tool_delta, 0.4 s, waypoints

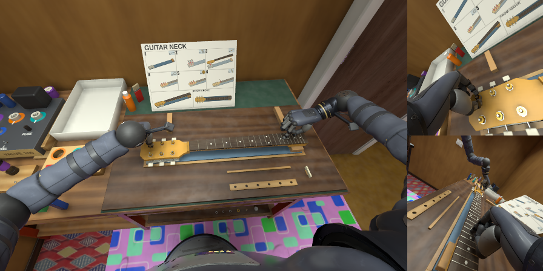R 326 562 403, -32 94 -12, -94 -33 -6, 0, tips 21 44 80, 17 50 125, 6 43 75, -10 40 66, -22 39 60. L -207 569 380, 0 100 0, 28 0 -96, 3, tips 15 -33 124, 16 -59 126, 6 -43 74, -9 -40 65, -21 -38 59. Base. Head -9 54. Camera 1492, 0 81 59, 100 0 0

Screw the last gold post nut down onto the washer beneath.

R500499503500500500501t500500500i497505501m500500500r500500500l499500500 L500499501500500557497t501488496i502514495m500500495r500500496l501499496 B500500500
